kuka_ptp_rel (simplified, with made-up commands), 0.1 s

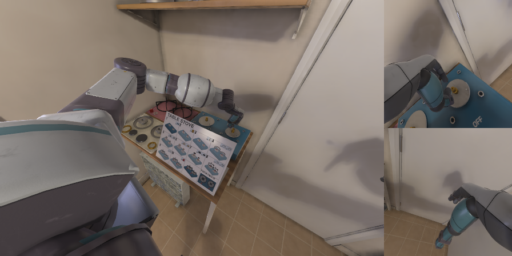R joints 87 64 -81 115 -126 68 -124, 672 -287 247, 0 0 -100, 100 0 0, 119, tips 21 -14 152, 30 130 154, 6 130 155. L joints 98 58 -108 100 55 -45 54, 742 314 138, 0 0 -100, -100 9 0, 8, tips 24 -38 133, 26 -79 135, 8 -54 93. Torso joints 560. Base. Head 45 42. Camera 98 59 687, 53 53 -67, 71 -71 0

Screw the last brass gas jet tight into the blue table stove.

R: PTP_REL {A1 -0.16, A2 -0.08, A3 -0.11, A4 -0.15, A5 -0.03, A6 -0.10, A7 -0.01}
L: PTP_REL {A1 -0.18, A2 -0.43, A3 -1.09, A4 -0.52, A5 -0.58, A6 0.95, A7 0.77}
L: GRIP(8.2)
